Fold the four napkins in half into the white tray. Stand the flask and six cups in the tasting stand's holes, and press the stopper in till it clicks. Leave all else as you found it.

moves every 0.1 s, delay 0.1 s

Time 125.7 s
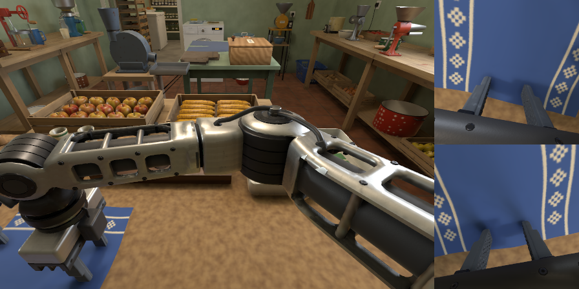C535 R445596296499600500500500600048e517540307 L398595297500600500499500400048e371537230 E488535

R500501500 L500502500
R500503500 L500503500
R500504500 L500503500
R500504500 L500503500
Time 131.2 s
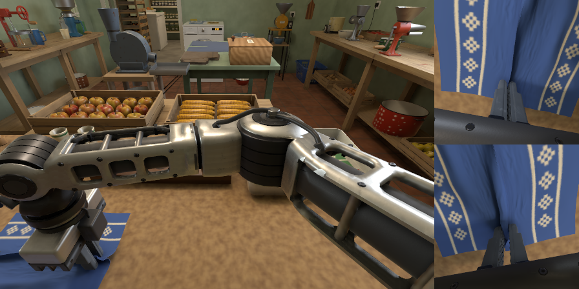C535 R445596296500600500500500600010e516541307 L398596298500600500499500400002e371537230 E488535

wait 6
R501501501500501500500 L499501498
R501499501 L499499498
R501498500501501500496 L499498499500499501500
R501499500501500500508
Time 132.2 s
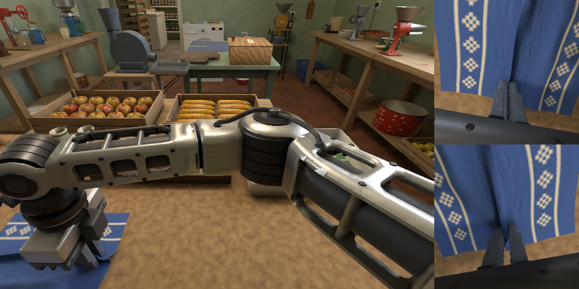C535 R445596296500600500501500600010e517541307 L398596297501600500499500400002e371537230 E488535

R500500500500500500497
R500500500500500500497 L500500500
hold
hold
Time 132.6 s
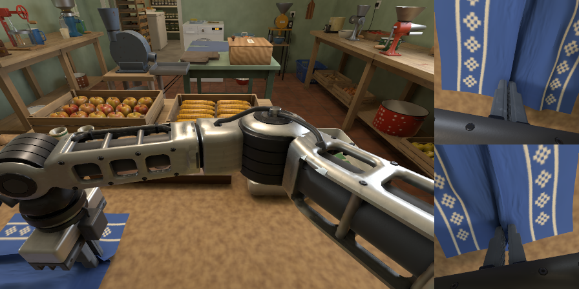C535 R445596296500600501501499600008e517541307 L398596297500600500500500400002e371537230 E488535

hold
hold
R500501499499500500534 L500500499500500500540
R500500499
R500499499 L500500499
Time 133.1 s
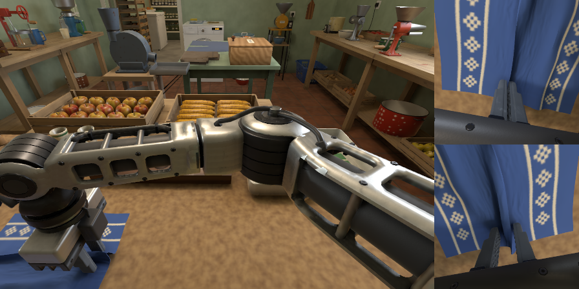C535 R445596296500600500501500600037e517541307 L398595297500600500500500400013e371537230 E488535

R500499498 L500499499500501500500
R500499498500499499500 L500499498
hold
hold
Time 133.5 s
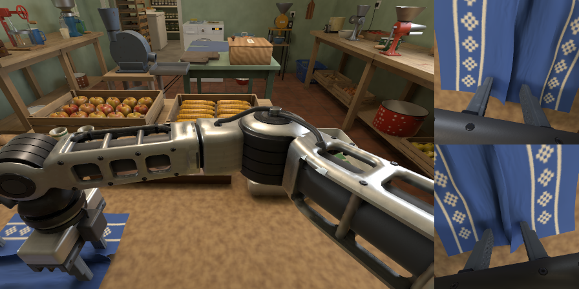C535 R445595295500600500500500600042e517541307 L398595296500600500499500400042e371537229 E488535

R500500500
L500500500
hold
R499500500
R498500501
R496501503 L500501500500500499500
R496501504500501501500 L500501501
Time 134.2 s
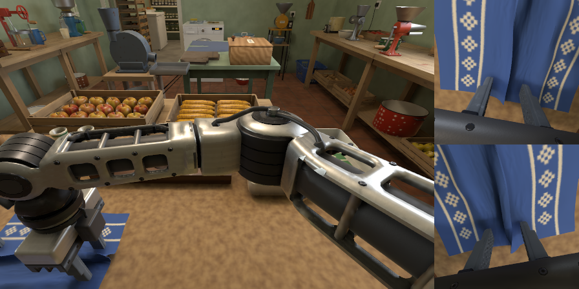C535 R445595296501600500500500600042e516540306 L398595296500600500499500400042e371537229 E488535

R496501504 L500501501
hold
hold
hold
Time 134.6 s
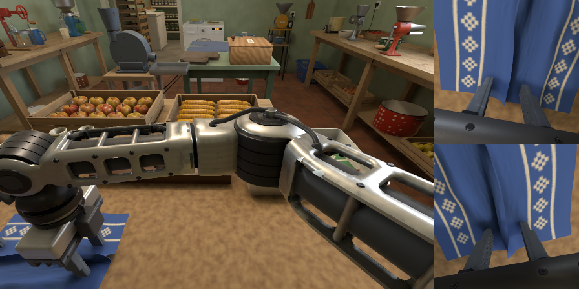C535 R443595297500600500501500600042e515541306 L398595296500600500499500400042e371537229 E488535

hold
R500502500 L500502500
R500504500 L500503500
R500504500 L500503500
R500504500 L500503500
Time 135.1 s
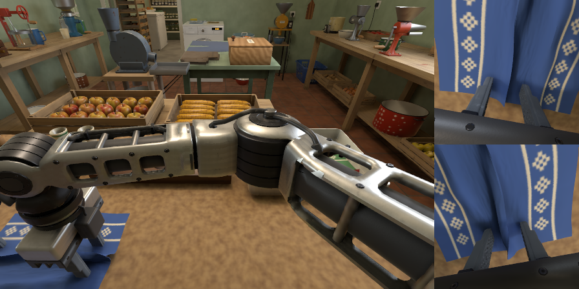C535 R443596297500600500501500600042e515541306 L398596296500600500499500400042e371537229 E488535

R500506500 L500504500
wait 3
R500505500 L500503500
hold
hold
R500504500
hold
hold
R500504500500500500497 L500503500499499500497
R500505500
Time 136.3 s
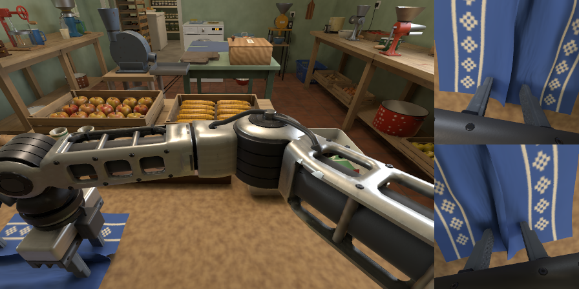C535 R443596297500600500501500600042e515541306 L398596296500600500499500400042e371537229 E488535

L500503499500500500497
hold
R500505500500500500508 L500503499499500499497
R500504500500500500497
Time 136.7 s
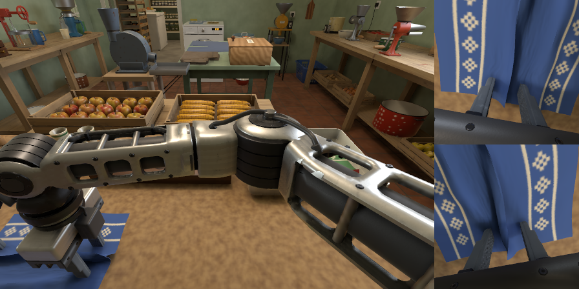C535 R443596297499600500501500600040e515541306 L398596296500600501500501400036e371537229 E488535

L500504500499500500497
R500505500500500500497
L500503499500500500497
R500505501500500500497
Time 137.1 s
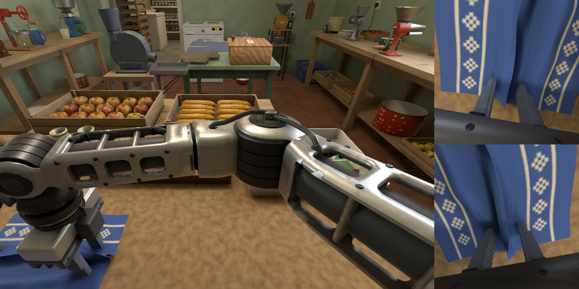C535 R443596297499600500501500600035e515541306 L398596297500600500500500400031e371537230 E488535

L500504499499500499497
R500505500500500499497
L500504500499500500497
R500504501500500500497
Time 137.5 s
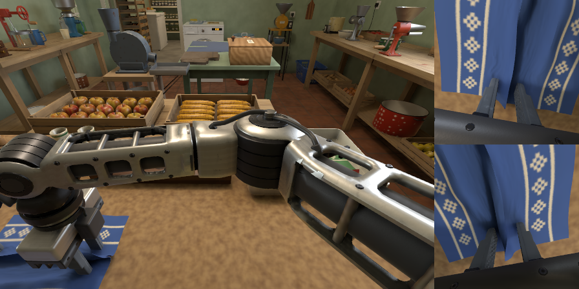C535 R443596297500600500501500600031e515541306 L398596296500600500500500400026e371537229 E488535

L500503499500501500497
R500505501500500500497
L499503499499500499497
R500504500500500500497
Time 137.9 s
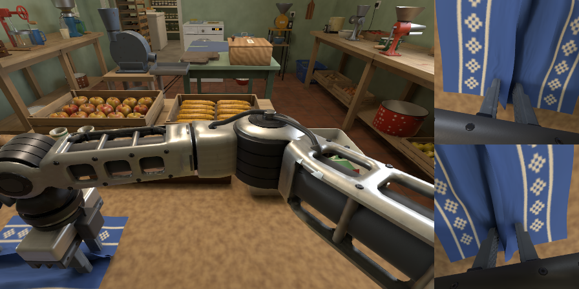C535 R443596297500600500501500600027e515541306 L398596296500600501499501400021e371537229 E488535

L500503500500500500497
R500505501500500500497 L500504500500500500500
L500504500499500500497
R500504501500500500497
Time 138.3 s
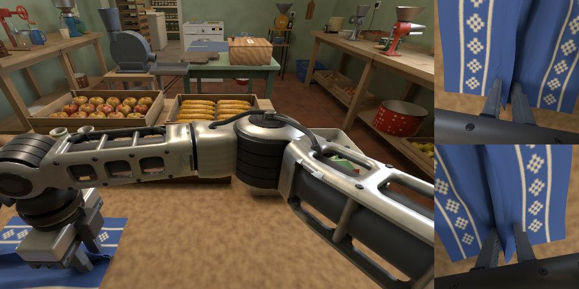C535 R443596297499600500501500600022e515541306 L398596296500600500500500400016e371537229 E488535

L499504500500500500497
R500504501500500500497
L499504499499500499497
R500505501500500499497
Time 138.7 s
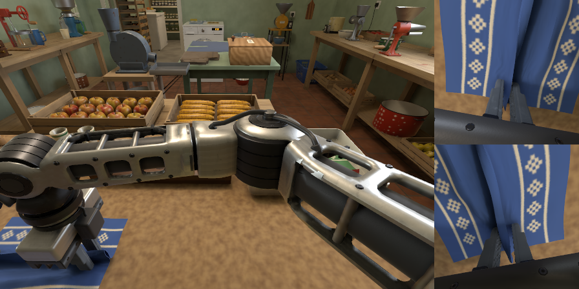C535 R443596297499600500501500600018e515541306 L398596297500600500500500400011e371537230 E488535

L500503499500500500497
R500504500500500500497
L500504499
R500504501500500500497
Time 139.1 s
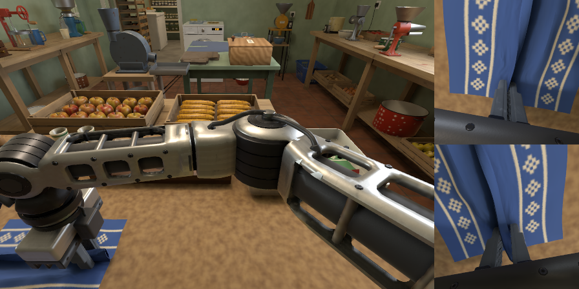C535 R443596297500600500501500600013e515541306 L398596297500600501500501400002e371537229 E488535

hold
R500505501500500500497
hold
R500504501
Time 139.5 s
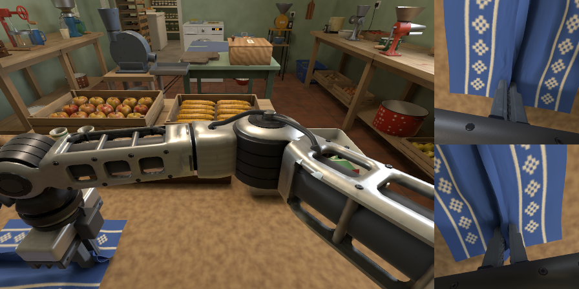C535 R443596297499600500500500600009e515541306 L398596297500600501500501400002e371537229 E488535

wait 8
R500505501
hold
hold
R500504501
hold
hold
R500504501500500500540 L500504499499500500540
R500504501500500500540 L500504499499500500540
R500504501500500500540 L499504499499500499540
R500504500500500500540 L499503498499500499535
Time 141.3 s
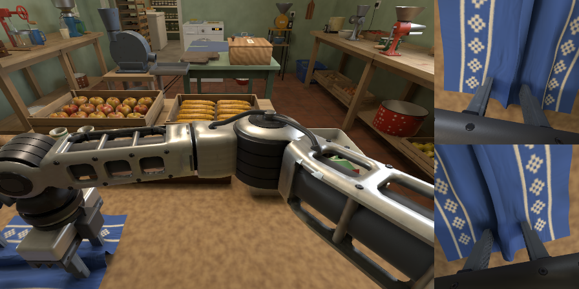C535 R443596297499600500500500600049e515541306 L398596297500600500499500400052e371537229 E488535

R500504500500500499535
hold
R500504498500500500500 L500504500
hold
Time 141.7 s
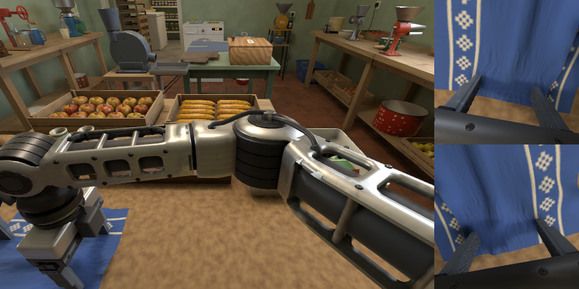C535 R443596298500600500501500600087e515541306 L398596296500600500499500400076e371537229 E488535

R500503498
L500503500
R500504498
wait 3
R501498498 L500498500
R503494497 L500494500
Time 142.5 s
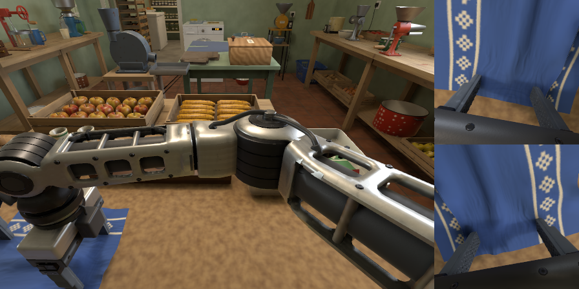C535 R443596297500600500501500600087e515541306 L398596296500600500500500400077e371537229 E488535

R502494499500500499500 L500494500
hold
R500500500
hold
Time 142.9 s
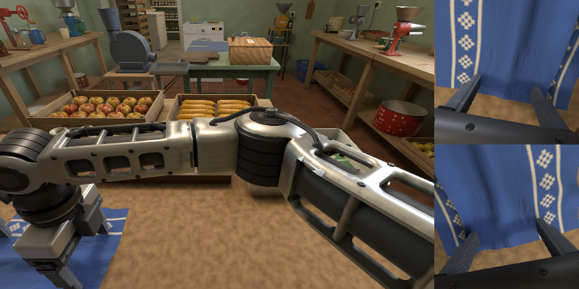C535 R444594297501600500501500600088e515540306 L398594296501600500499500400077e371537229 E488535

R500500500500500500460 L500500500500499501464
R500500500500500500460 L500500499
R500500499500500501467 L500501498
R501501498 L499501498
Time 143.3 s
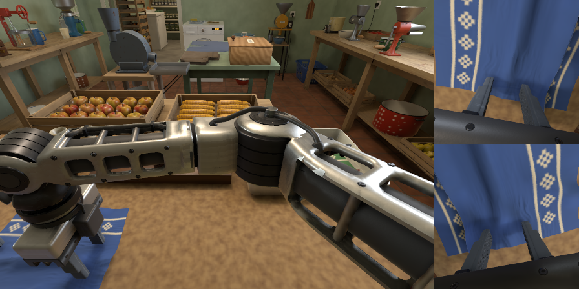C535 R444594297500600500500500600040e515540306 L398594296500600500500500400041e371537229 E488535

L500501498
R501501499 L500501498
R501501499500499500500 L500501498
hold
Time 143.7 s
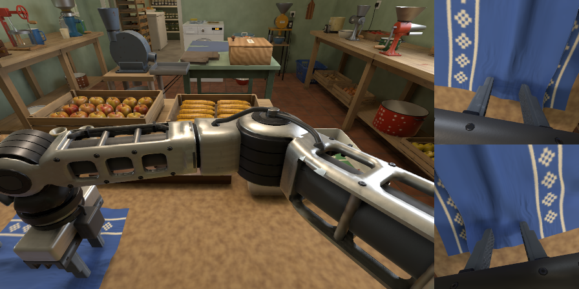C535 R444595296500600500500500600040e516541306 L398595295500600500500500400041e371537228 E488535

hold
hold
R500502499500501500500 L500502499
R500503498 L500504498501501500500
hold
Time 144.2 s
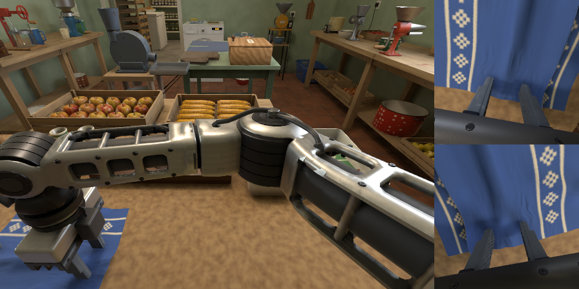C535 R445595296500600500501500600040e516541306 L398595294500600500500500400041e371537228 E488535

hold
R500501500
hold
hold
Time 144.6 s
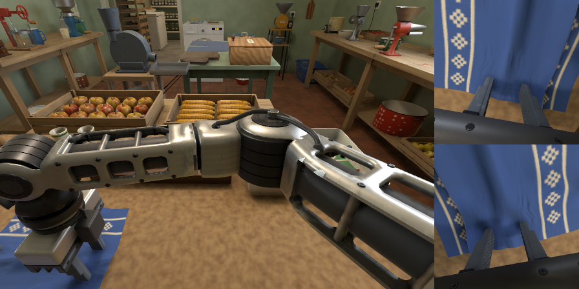C535 R445596295500600500500500600040e516541306 L398596294500600501499501400041e371537227 E488535

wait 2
R500502500 L500502500
R500503500
R500503500 L500502500
R500504500 L500502500
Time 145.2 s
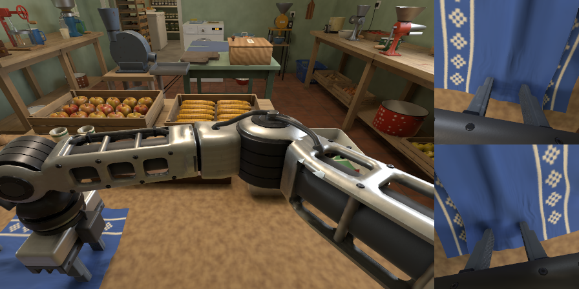C535 R444596295500600500500500600040e516542306 L398596294500600501499501400041e371537227 E488535

L500502500500500500497
R500503500500500499497 L500503500500500500490
R500503500500500499496
L500503501500500499509
R500504501500500500503
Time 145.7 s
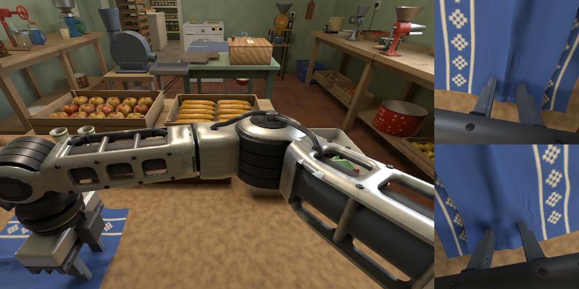C535 R444596295500600500501500600037e516542306 L397596294499600501499500400031e371537227 E488535

hold
R500503501
hold
hold
R500503500500500500497 L500503499500500500497
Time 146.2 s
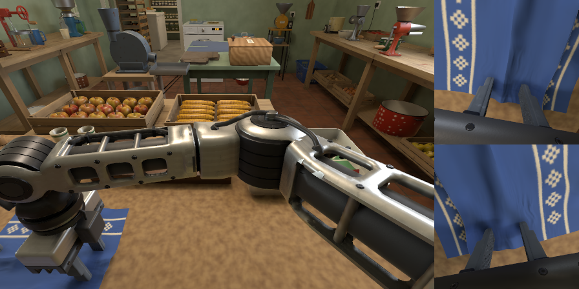C535 R444596295500600500501500600040e516542306 L398596295500600500499500400040e371537227 E488535

hold
R500503500500500500497 L500503500500500500497
hold
R500503501500500500497 L500503501500500500497
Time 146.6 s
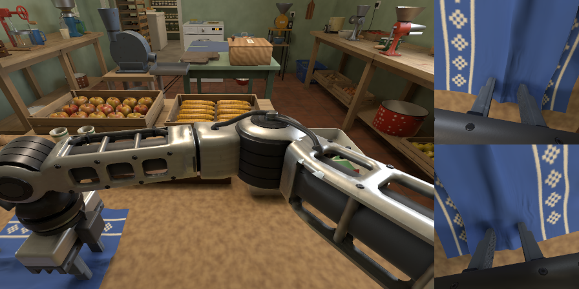C535 R444596295500600500501500600035e516542306 L398596294500600500499500400035e371537227 E488535

hold
R500504501500500500497 L500503500500500500497
hold
R500503500500500500497 L500504500500500499497
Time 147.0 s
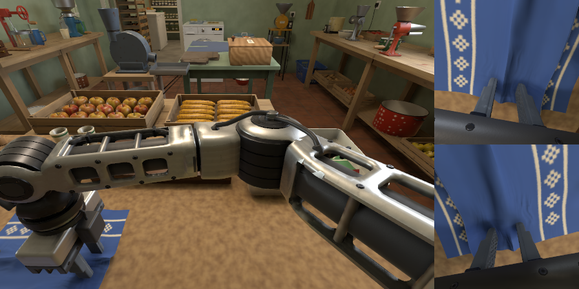C535 R444596295500600500500500600030e516542306 L398596294499600500499500400030e371537228 E488535

hold
R500503501500500499497 L500503500500500500497
hold
R500504501500500500497 L500502500500500500497
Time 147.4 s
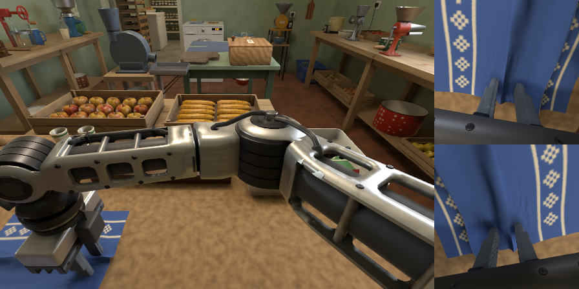C535 R444596295500600500500500600025e516542306 L398596294500600500499500400025e371537227 E488535

hold
R500503500500500500497 L500503501500500500497
hold
R500504500500500500497 L500503500500500500497
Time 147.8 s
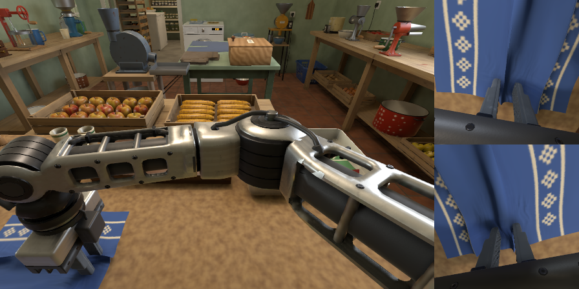C535 R444596296500600500501500600020e516542306 L398596294499600500499500400020e371537227 E488535

hold
R500504500500500500497 L500503500500500499497
hold
R500504501500500500497 L500503501500500500497
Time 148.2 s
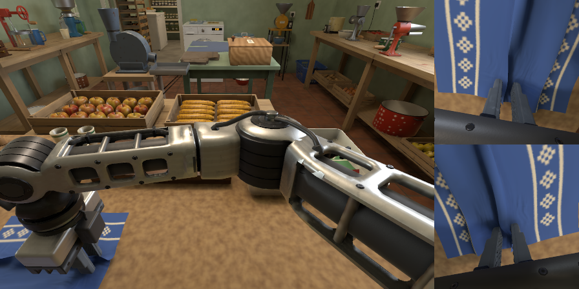C535 R444596295500600500501500600016e516542306 L398596294500600500499500400015e371537227 E488535

hold
R500504501500500499497 L500502500500500500497
hold
R500504501500500500497 L500503500500500500497
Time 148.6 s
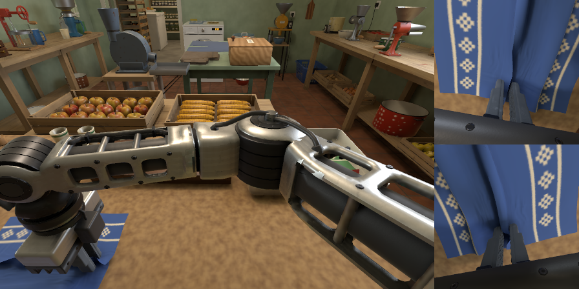C535 R444596295500600500500500600011e516542306 L398596294500600500499500400010e371537227 E488535

hold
L500503500500500499497
hold
L499504499
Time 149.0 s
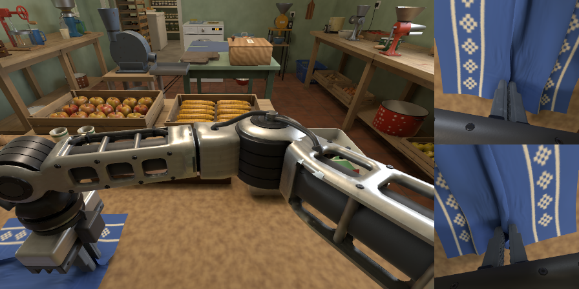C535 R444596295500600500500500600009e516542306 L398596295500600501499501400002e371537227 E488535

R500503501 L499504499499500500500
hold
L500504499499500500508
R500504500
L499504499500500500500
hold
